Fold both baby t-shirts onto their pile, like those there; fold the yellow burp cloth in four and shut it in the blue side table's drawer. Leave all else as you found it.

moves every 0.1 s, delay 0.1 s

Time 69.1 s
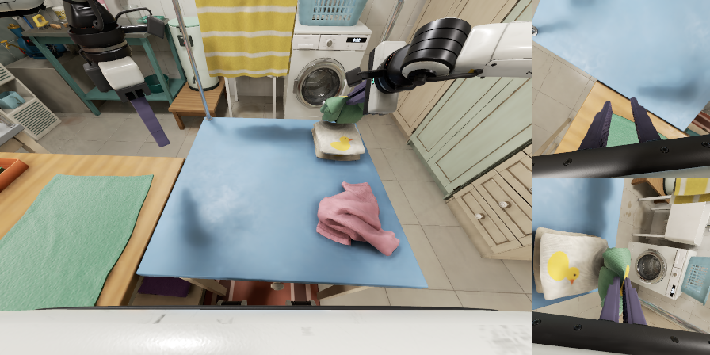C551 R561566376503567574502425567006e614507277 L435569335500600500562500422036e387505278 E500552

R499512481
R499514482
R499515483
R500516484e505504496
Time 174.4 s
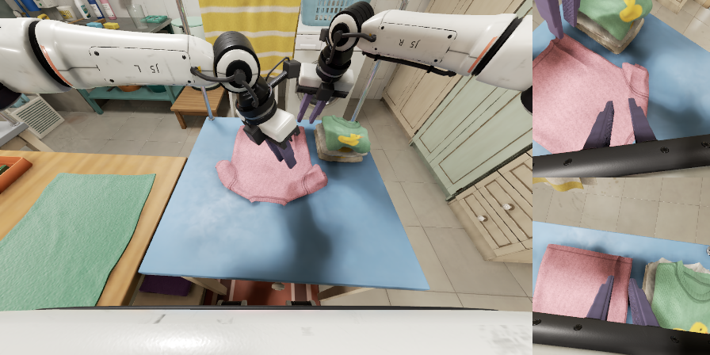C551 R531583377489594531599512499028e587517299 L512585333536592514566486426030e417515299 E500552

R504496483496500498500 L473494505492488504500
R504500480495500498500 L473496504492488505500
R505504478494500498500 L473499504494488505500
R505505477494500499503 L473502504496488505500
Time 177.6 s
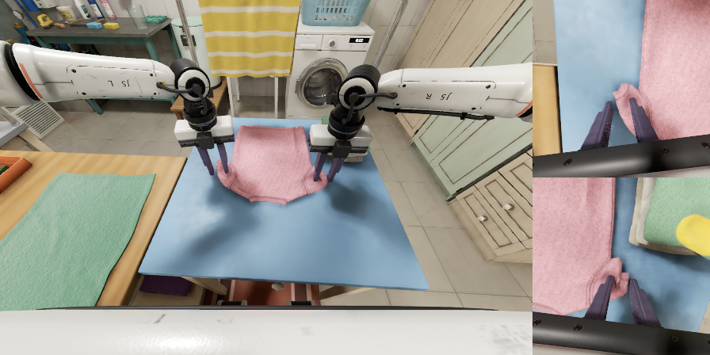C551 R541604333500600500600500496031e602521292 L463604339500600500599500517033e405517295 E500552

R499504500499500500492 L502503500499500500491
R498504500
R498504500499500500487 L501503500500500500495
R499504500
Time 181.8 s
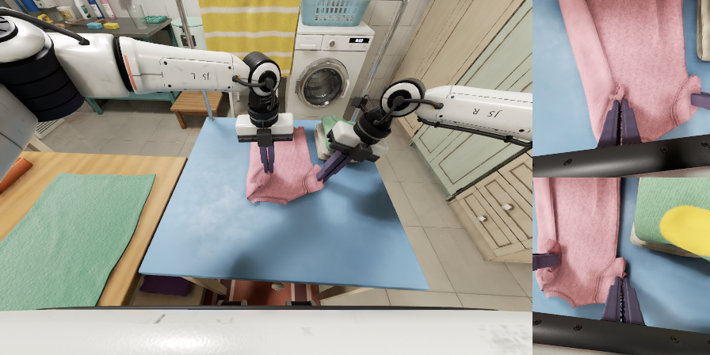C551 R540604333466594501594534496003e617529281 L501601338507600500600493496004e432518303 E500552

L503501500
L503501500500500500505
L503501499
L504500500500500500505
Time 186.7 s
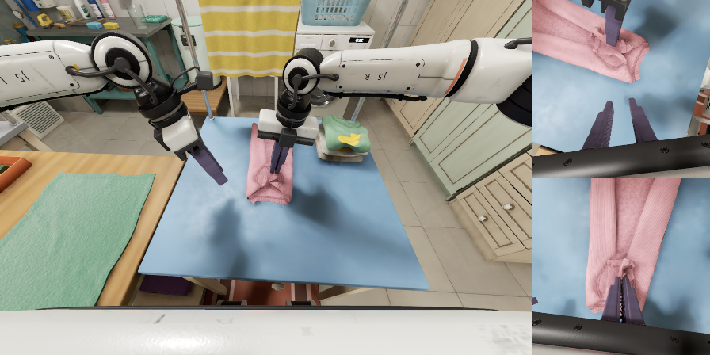C551 R505598335485599500599515497003e581520302 L471586319530595499542486410030e386521282 E500552

hold
R500500500
hold
R500500500500500500510
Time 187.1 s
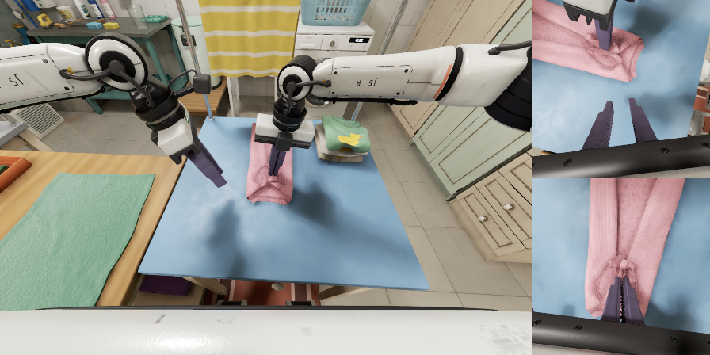C551 R504600335486599500599514496003e580521302 L471586318531595499537487408030e385522281 E500552

R500500500500500500505
R499500500500500500511
hold
R499501500500500500509
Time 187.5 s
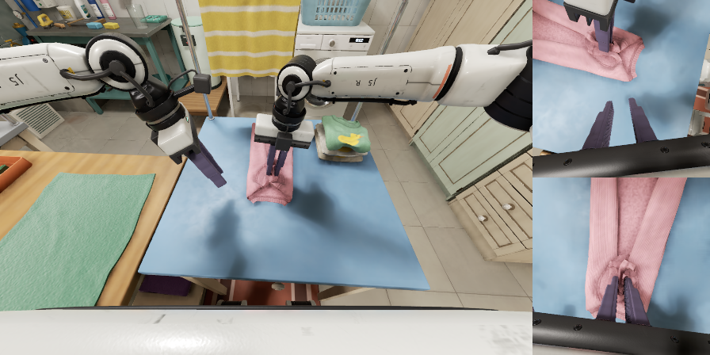C551 R504600335486599500599514497006e580521302 L471586318531595499537487408030e385522281 E500552

R499500500
R498500500500500500507
R498499500
R498499500
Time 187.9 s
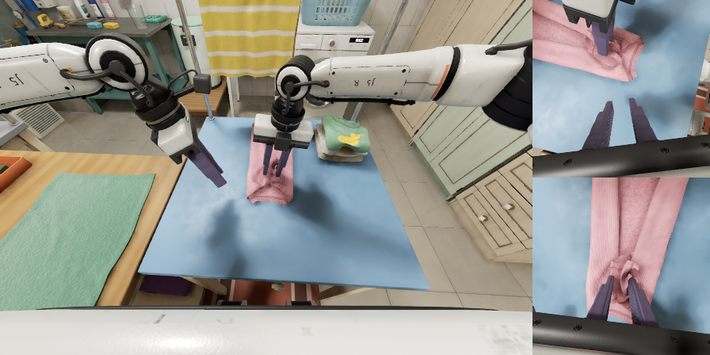C551 R503600335486599500599514497028e579521302 L471586318531595499537487408030e385522281 E500552

hold
R499498500
R499497500
R499496500
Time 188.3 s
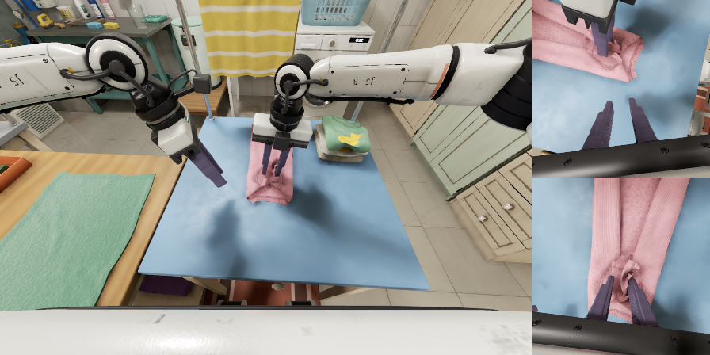C551 R503599335486599500599514497028e579520302 L471586318531595499537487408030e385522281 E500552

R500491500
R501485499
R501483499
R503484498500499500500
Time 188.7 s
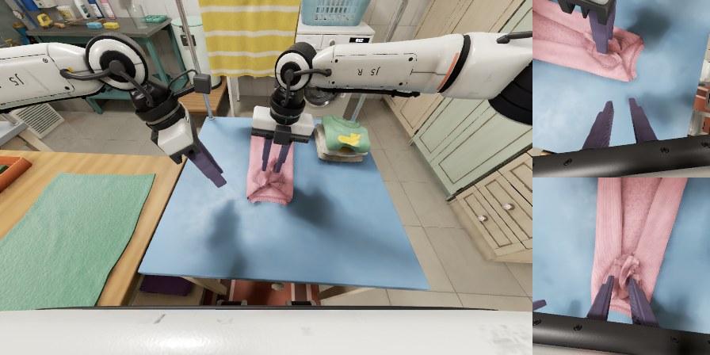C551 R503594335486599501599514497028e579518302 L471586318531595499537487408030e385522281 E500552

R509486495501494501500
R515488491502488502500
R518489489503485503500
R518489489503485504503
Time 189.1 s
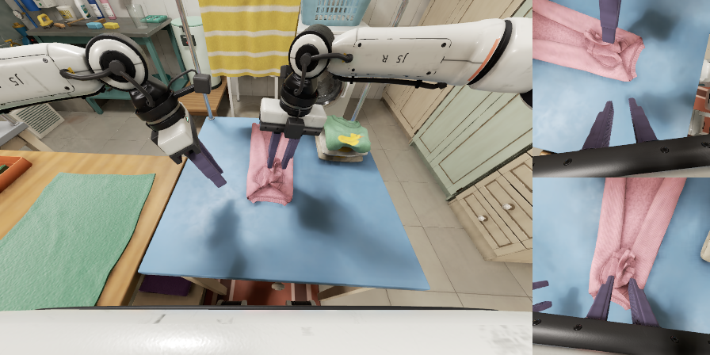C551 R507588332483599501598516509028e585516300 L471586318531595499537487408030e385522281 E500552

R517490490502485504500
R515492490502485503500
R513496490503485502500
R511498490503485502503
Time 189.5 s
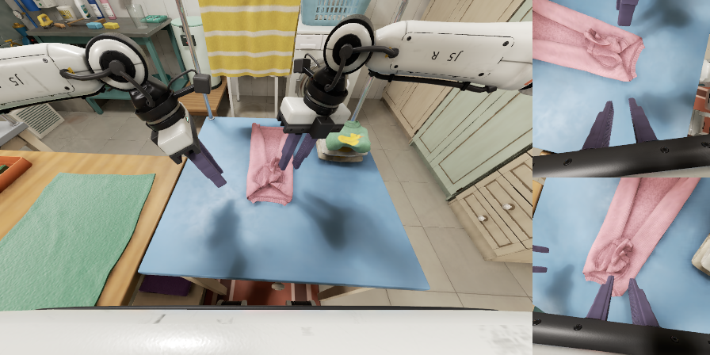C551 R515584327478597501592521533031e596516295 L471586318531595499537487408030e385522281 E500552

R509500491503485502500
R508502491504485501500e513501492
R508502491504485501500
R508501492504485502500
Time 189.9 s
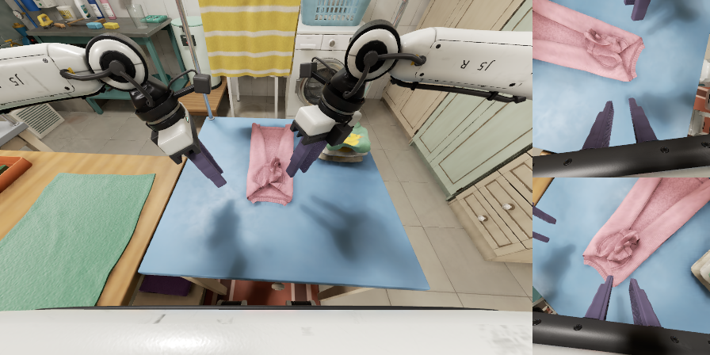C551 R519585323475597502581520554031e603518291 L471586318531595499537487408030e385522281 E500552

R508502492504485502500
R508502491504485501500
R508502491504485501500
R508502491504485502500
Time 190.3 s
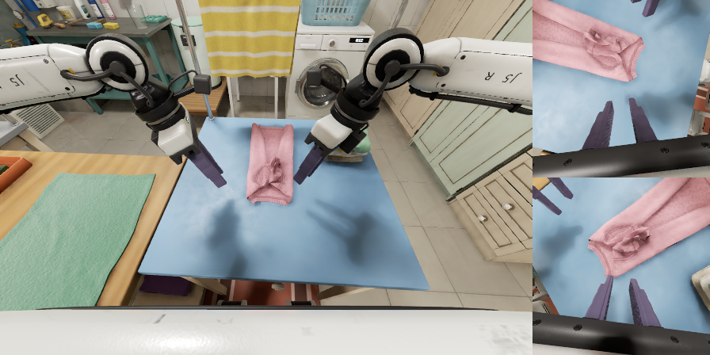C551 R522585320472596502566518573031e609520287 L471586318531595499537487408030e385522281 E500552

R508502491504485502500
R508502492504487501500
R505501496502492501500
R501500499
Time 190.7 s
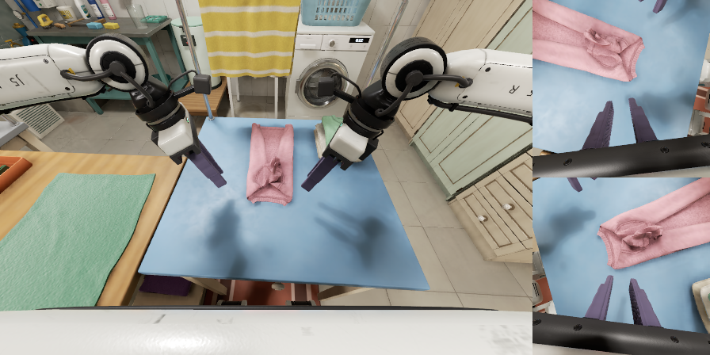C551 R526586316469595502549514586031e614523283 L471586318531595499537487408030e385522281 E500552

hold
hold
R494502509501496498496
R488504518502492497493
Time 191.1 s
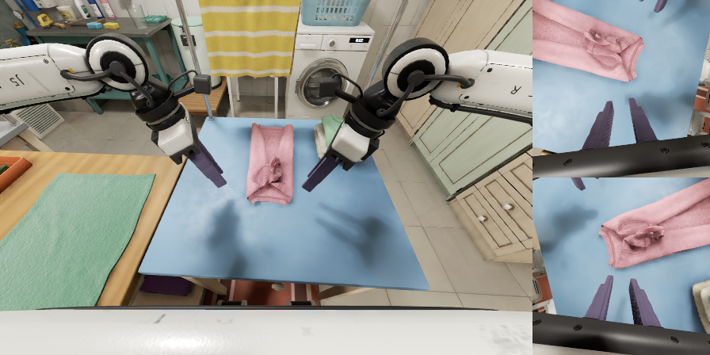C551 R526586316469595501547514587031e614523283 L471586318531595499537487408030e385522281 E500552

R486504522502490496500
R487504522503490496493
R486504521503490497500e477497516 L500500500
R486504521503490497497e476496515
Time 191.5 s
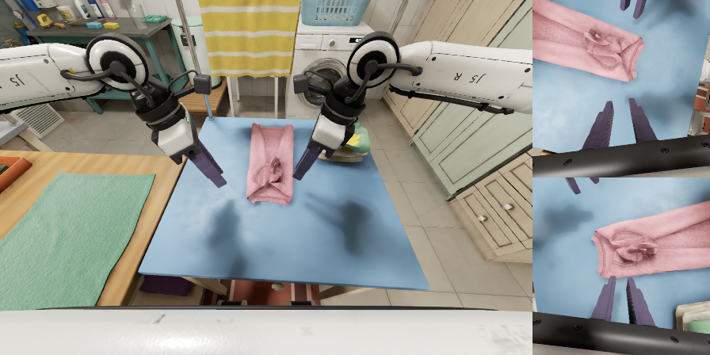C551 R519588326475597500534509594021e605523291 L471586318531595499537487408030e385522281 E500552

R487504521503491497500
R487505519503492497500
R487507515502495498500
R488509512501498499500
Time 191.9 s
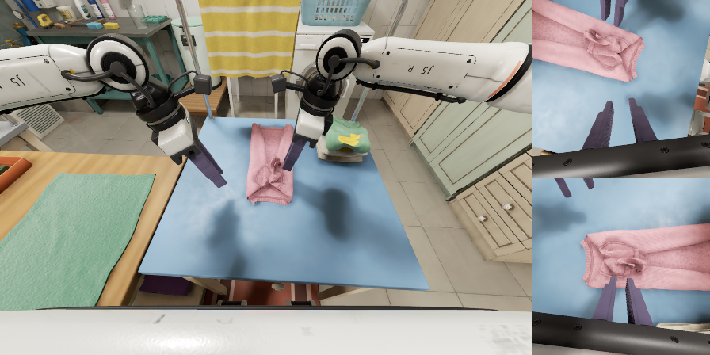C551 R513590335479598500521504598018e594522297 L471586318531595499537487408030e385522281 E500552

R488510511
R488511509
R490511505
R491511502
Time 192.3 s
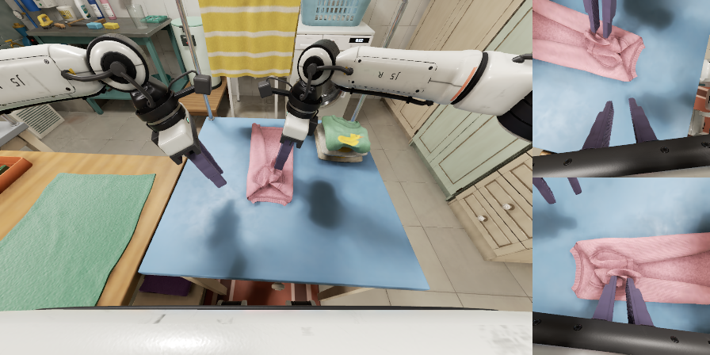C551 R508595339480598500520504598018e587524300 L471586318531595499537487408030e385522281 E500552

R491511501
R492510500
R495508500
R497507500
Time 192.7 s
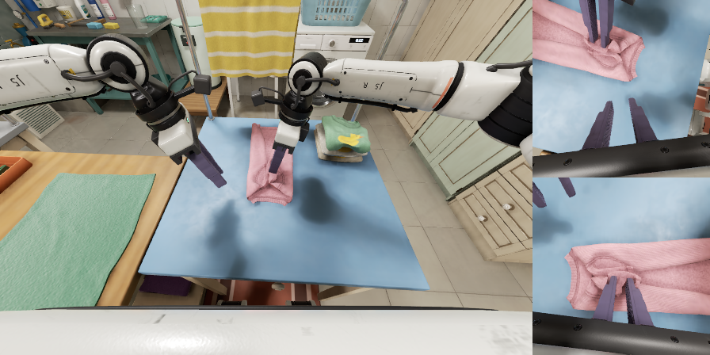C551 R504600339480598500520504598018e584527302 L471586318531595499537487408030e385522281 E500552

R498507500
R499506500
R499504500
hold
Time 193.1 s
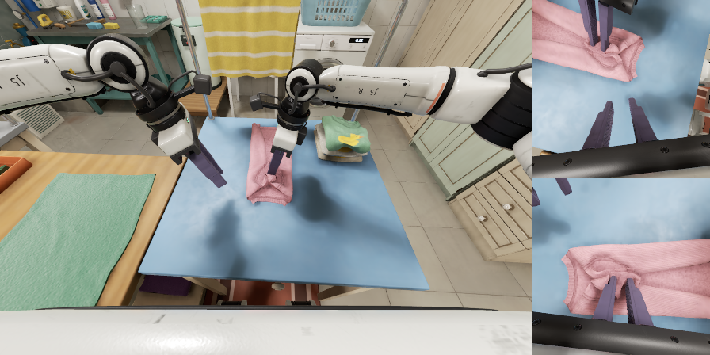C551 R504602339480598501520504598018e583528302 L471586318531595499537487408030e385522281 E500552

R500502500
R500501500
R500493499
R500485499
R500481499
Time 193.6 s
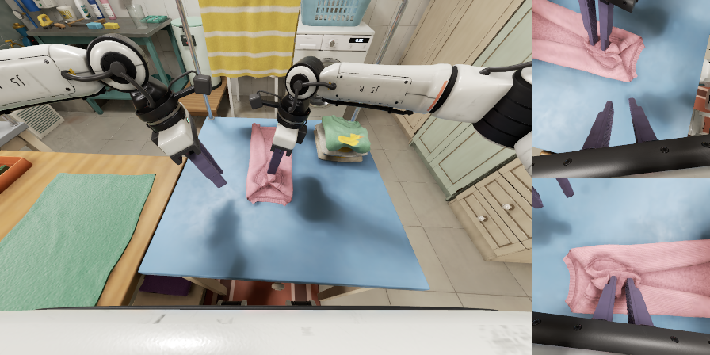C551 R504600339480598501520504598018e583528302 L471586318531595499537487408030e385522281 E500552

R500481498500500501504
R503486491500498502500
R506492483501496503508
R508493480502496504500
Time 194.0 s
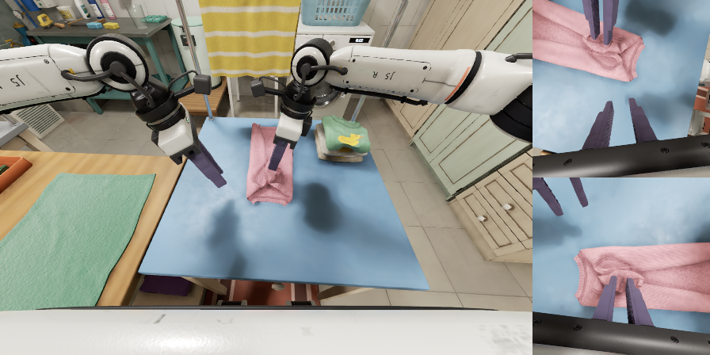C551 R505593336477597501518504598018e585525301 L471586318531595499537487408030e385522281 E500552

R507493481501496504500
R504496489500497503500
hold
hold
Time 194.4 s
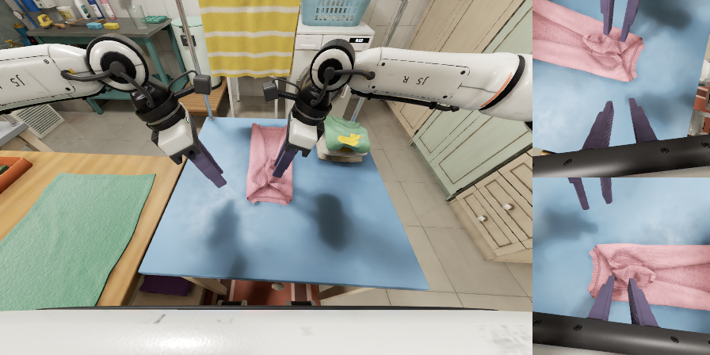C551 R507591330472596501513502599026e594524298 L471586318531595499537487408030e385522281 E500552

hold
hold
hold
R502502493500499501503 L507503498501505499500
R504503487501498502504 L514507497503510498503
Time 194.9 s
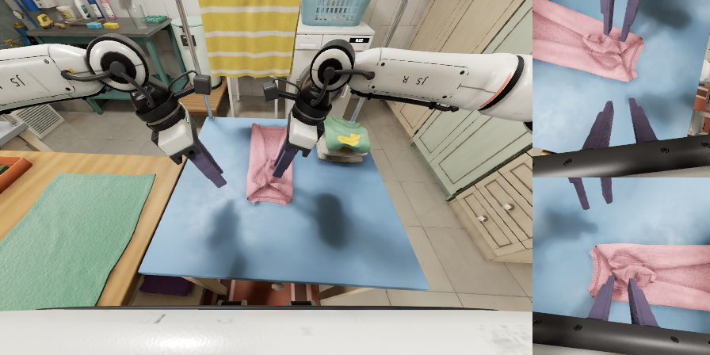C551 R507591329472596501513503599026e594525298 L471586318531595499536487408030e385522281 E500552

R505503485501498503500 L517508496504511498500
R505503485501498503507 L517507496504510498504e508500507
R505503485501497503500e513501492 L516507497504510498500
R504503485501497503500 L516507497504511498500
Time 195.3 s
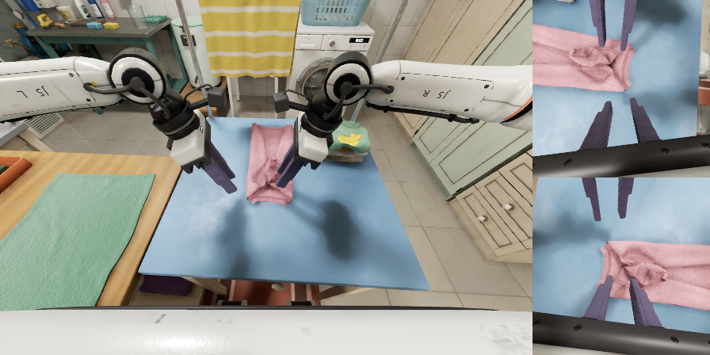C551 R509592323468595502509501600033e600526294 L479589317534594499520492402034e388523284 E500552

R505503485500497502500 L517507496504511498500
R505504485500497502504 L516508496504510498503
R504505487501498503500 L515508497504510498500
R503506489501498503500 L513509497503510498500
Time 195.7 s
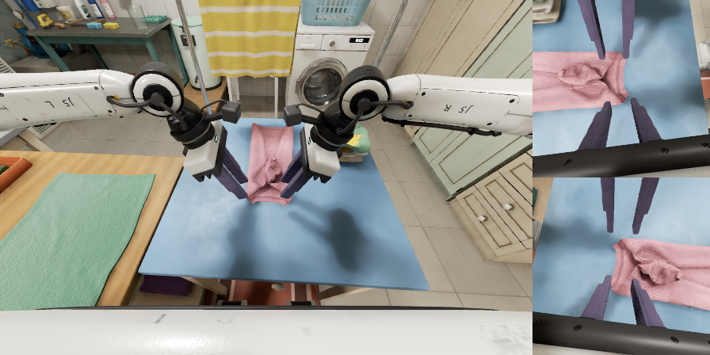C551 R511594316465594501505501600037e605527291 L486593315536593499504497400037e391525287 E500552

R503508492 L510511498
R501511495 L507512498
R500514497 L505514498500500500500
R500514499 L503514499
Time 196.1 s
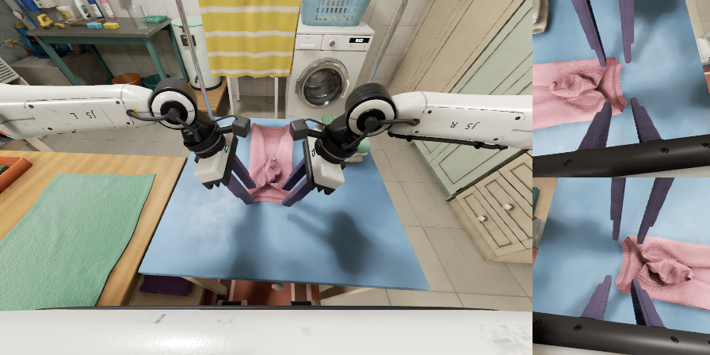C551 R512598313463593501504500600037e609530289 L490598314537593498496500400037e394528290 E500552

R500511500 L501511500
R500508500 L500508500
R500507500 L500507500
R500506500500500500494 L500506501500500500494
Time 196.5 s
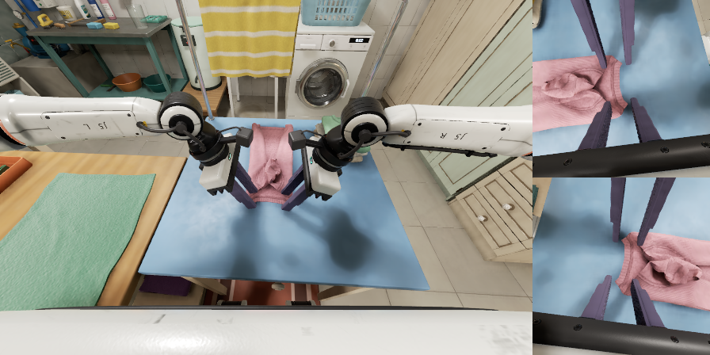C551 R512603313463593501504500600037e608532289 L491603314537593498496500400037e395530290 E500552

R500505500 L500505501
R500505501499500500488 L500504501500500500488
R500505501 L499504500
R501505500499500499494 L499504500499500500494
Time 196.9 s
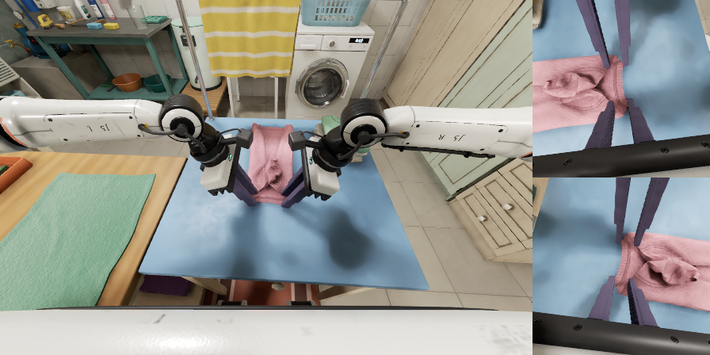C551 R512603314462593502504499600025e608533289 L491603315538593499496501400025e395531291 E500552

L499504501
R500505500499500500494 L499504501499500501494
hold
R501505500498500500487 L499504500499500501487
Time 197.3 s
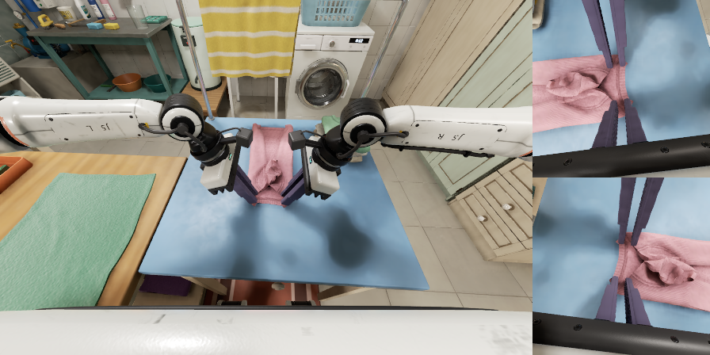C551 R512603314462593503504499600013e608533289 L491603315538593499496501400013e395531291 E500552

L499504501
R501505500 L500504500
R501505500499500499500
hold
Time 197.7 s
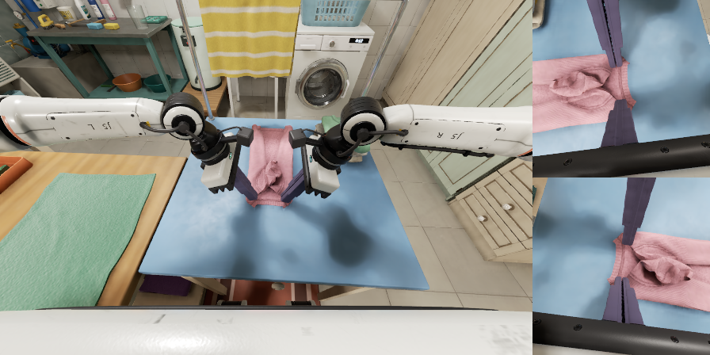C551 R512603315462592502504500600001e608533289 L491603316538593499496501400000e395531291 E500552

L499504500
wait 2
R501503499499500499510 L500502500499500500510
R501501499499500499511 L500499500499500500512
R500498500 L500497500
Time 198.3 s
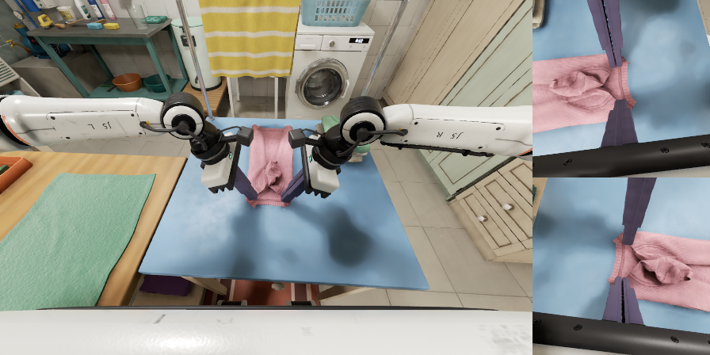C551 R512603315462593502504500600001e608533289 L491603316538593499496500400000e395531291 E500552

R500496500500500500520 L500496500501500500521
R500496499502500500500 L499495500503500500500
R501496499505501499509 L499495499505499501509
R502496499506501498500 L499496499506499501500
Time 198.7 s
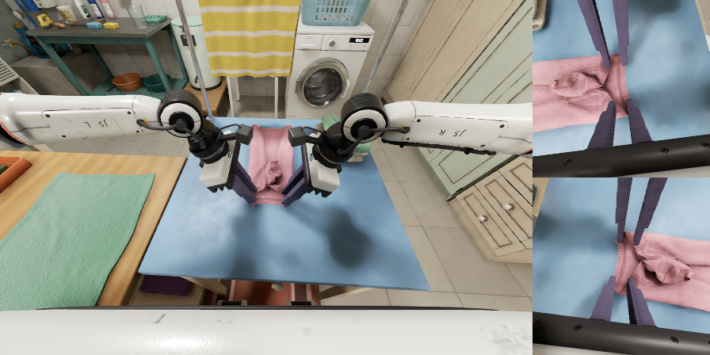C551 R512602314463593502504499600021e608532289 L490601315538593500496502400021e395530290 E500552

R502496499506501498509e501491499 L498497499506499501509
R501497499506501498500 L498497499505499501500
R501498499505501499500 L498498499505499501500
R501502499503501499500 L499502500503499501500e501495500
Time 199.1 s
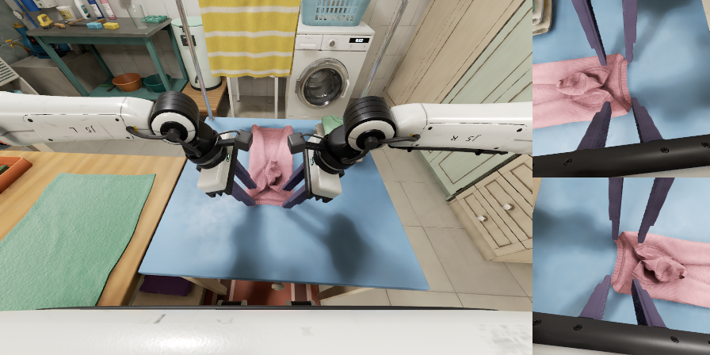C551 R513600314466593512505489599039e609529288 L490600315536593509498510401039e394528289 E500552

R500505500 L501506500
R499507500 L501507500
R499508500 L500507500
R500507500 L500507500
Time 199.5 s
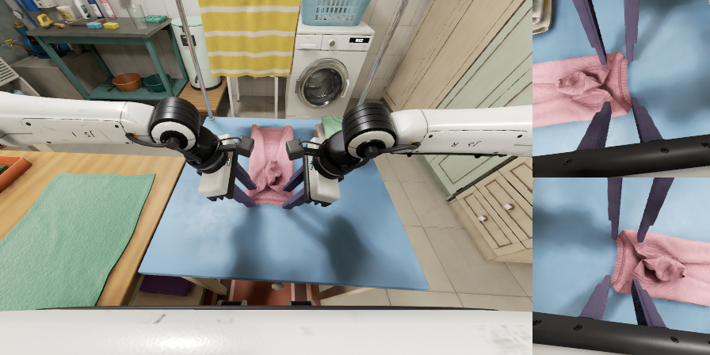C551 R513601314467593515506486599039e609529289 L490601315535593512499513401039e394527290 E500552

R500506500500500500495 L500507500501500500495
R500505501 L500504501
R500505501500500500490 L500504502500500501490
R500505502
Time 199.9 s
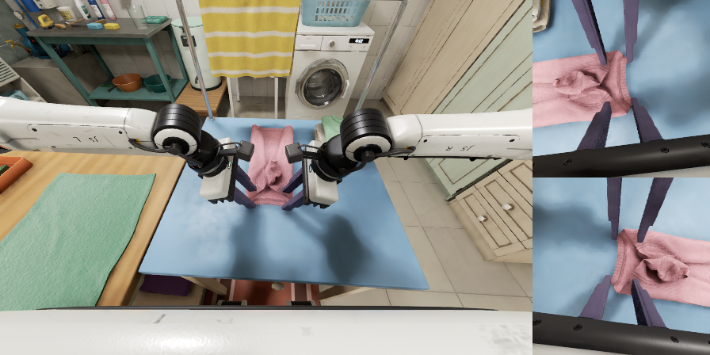C551 R513603314466593515506486599039e608530289 L490603315535593513499514401039e394528290 E500552

R501504507501500500490 L500503505501500500490
R501504508501500500490 L500503506
R500503505501500500496 L500503504500500500494
L500503505
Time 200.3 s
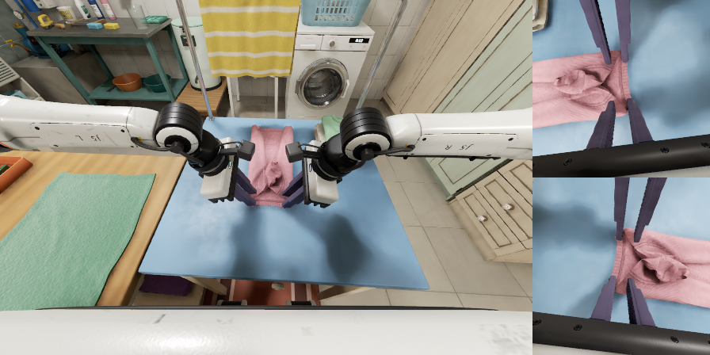C551 R513603314466593513505488599021e608531289 L490603315535593512498513401023e394528290 E500552

R500503505501501500492 L500502503500499500496
R500504506 L500502504
R500503503500500500493 L500502502500500500493
R501503502500500500493 L500502502500500500493
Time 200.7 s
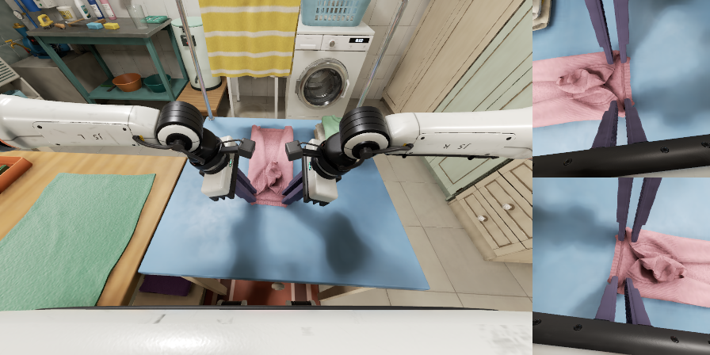C551 R513603315466593514506487599014e608531289 L490603317535593512499513401014e395528290 E500552

R500504502 L500503502500500500500
hold
hold
hold
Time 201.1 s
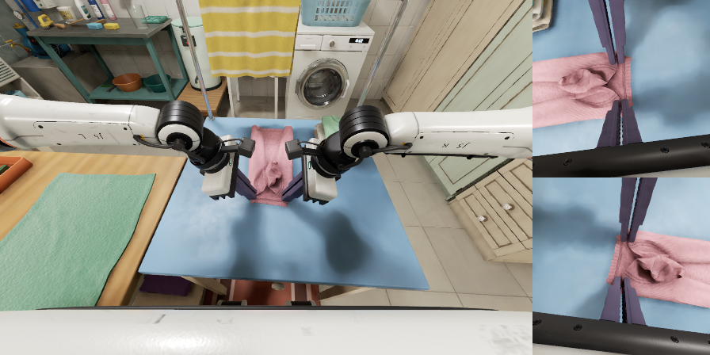C551 R513603316466593515506487599005e608531289 L490603317535593513499514401005e395528290 E500552

R501500495498499500500 L500500495498501499500
R500497490497499501500 L499497490496501499500
R499497486497500502495 L499496486
R500496484499500501500 L500496484
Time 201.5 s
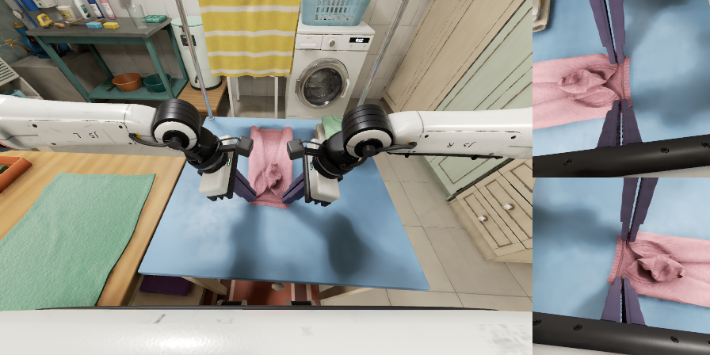C551 R513602313465593512505489599003e609530288 L490602314536593509498511401005e394528289 E500552

R500497483 L500497482
R499498482 L499498481
R499499481e500496499 L499499481
R500498481 L499499482e495497497
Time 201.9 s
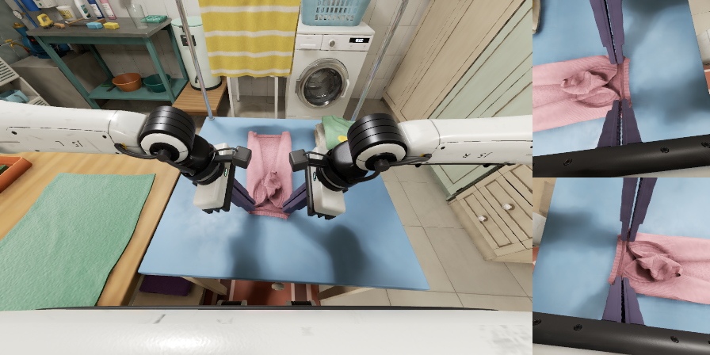C551 R513601305465593512505490599002e610530287 L490601306536593509498511401004e392527288 E500552

R500498481 L499499481e498496498
R499499481 L500499481e499498499
R499500482 L500499481e498499499
R499499483 L499499482e499499499
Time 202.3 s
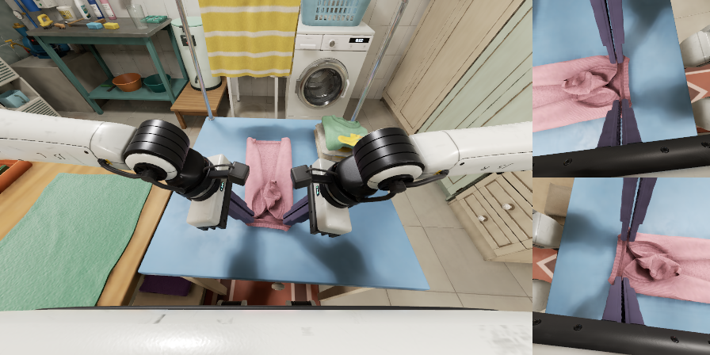C551 R512601297465593512505489599002e611529287 L489601298536593509498511401004e391527287 E500552

R500500489 L499499490
L500500497
R500500500
hold
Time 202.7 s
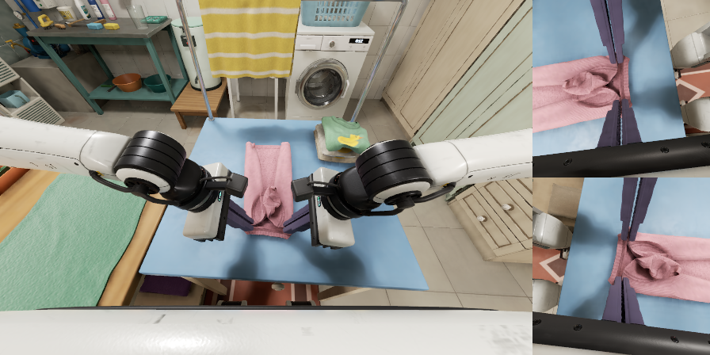C551 R513601293465593511505490599002e611529287 L489601294536593509498511401004e391527287 E500552

R500500500
hold
R500496501499500500500 L500495502499500499500
R500487504 L500487504
R500482507499499500500 L500482507499500500500
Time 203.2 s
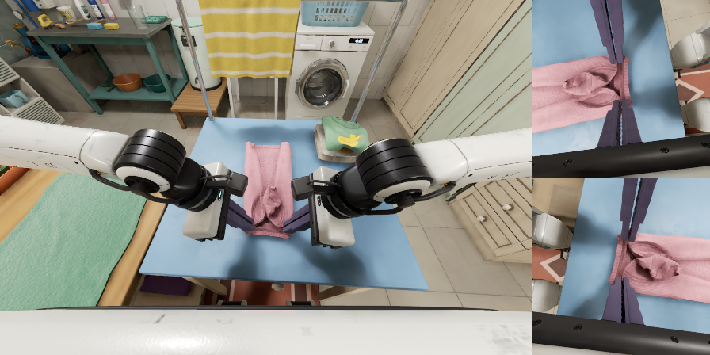C551 R512600293465593511505490599002e611529287 L489600295536593508498510401004e390527287 E500552

R500481509498499500500 L500481509498501501500
R500481511 L500482511
R500481513499500500500 L500482512499500500500
R500483514499500500500 L500482513498500500500
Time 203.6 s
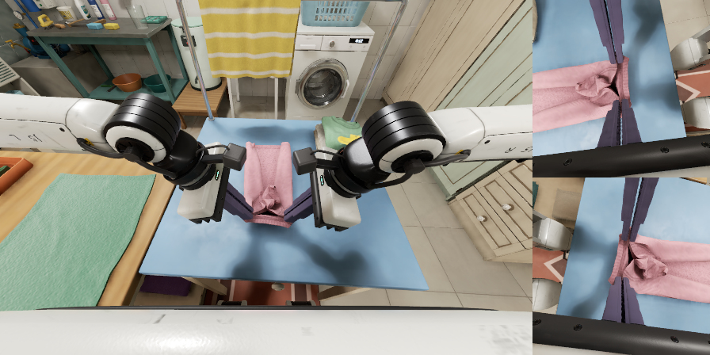C551 R512592297465593509504492600002e611525286 L489592298536593506497508400004e390523286 E500552

R500484516499500500500 L500483515
R499485517498500500500 L501485517499500500500
R499485518 L500486518499500500500
R500486519499500500500 L500486519499501500500
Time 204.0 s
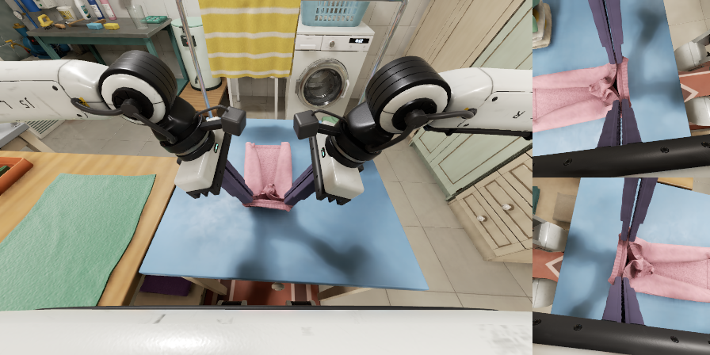C551 R512585304464593506504495600002e610522287 L489584305536593504497505400004e391520287 E500552

R500487520499500500500 L500487520499501500500
R500489521499500500500 L500489521498500500500e506495503
R500491522499500500500 L500491522
R500492523498500500500 L501492523499500500500
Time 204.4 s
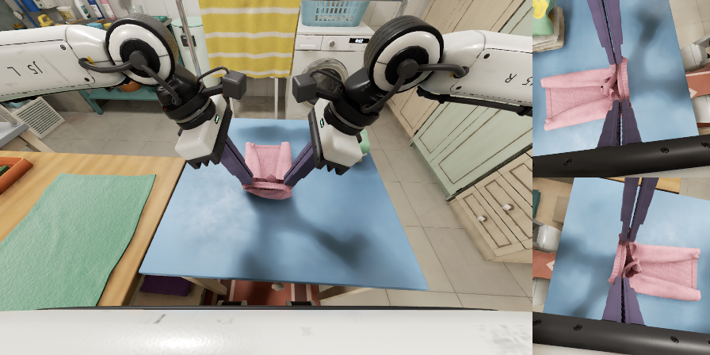C551 R512578313465593504504497600002e608520288 L489578314536593501496503400004e394518288 E500552

R500494523 L500493523499500500500
R500496524499500500500e493498505 L500496524499500500500
R500497524e491498506 L500497524499500500500
R501498525499500500500e490501507 L500498524499500500500
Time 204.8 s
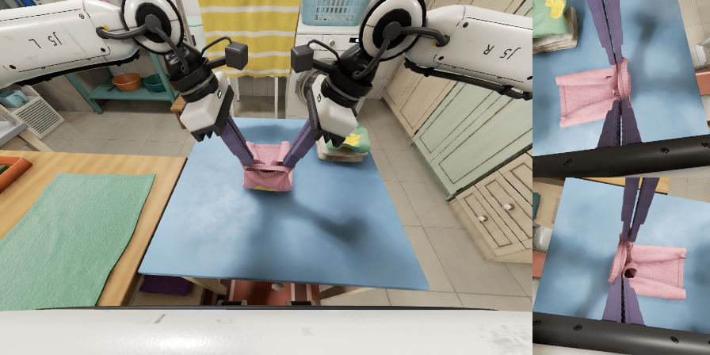C551 R512575323464593502504499600002e604520291 L489575324536593499496501400004e398518291 E500552

R500500524e488501508 L500500525499500500500
R500502524499500500500e488503508 L501502524499500500500
R500504524499499500500e487502508 L500503523499500500500
R500505523499499500500 L500505524499500500500
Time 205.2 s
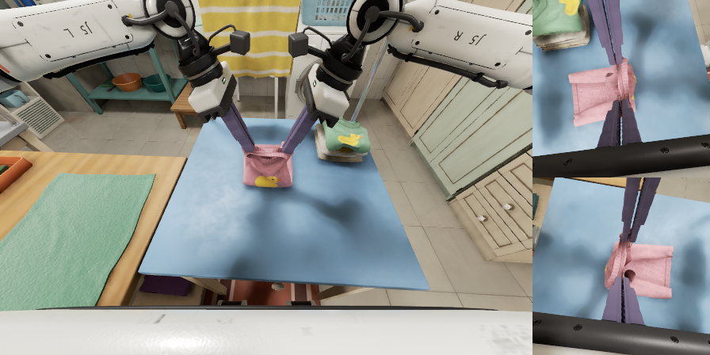C551 R512575334464593500503502600002e599521294 L489575335536593497496498400004e404519294 E500552

R500506523499500500500 L500507524499500500500
R500508522 L500508522
R500510521499500500500 L500510521499500501500
R500511521499500500500 L500511520
